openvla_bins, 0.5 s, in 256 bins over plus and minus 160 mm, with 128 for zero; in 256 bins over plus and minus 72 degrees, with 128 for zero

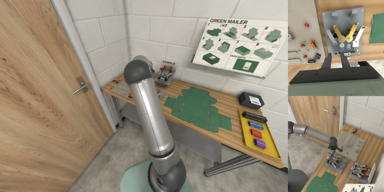R 23 -47 823, 0 72 69, 87 34 -35, 28. Base. Head -21 44. Camera 627, 0 -72 -69

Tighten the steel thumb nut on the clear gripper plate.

128 130 130 128 128 128 66 128 128 128 128 128
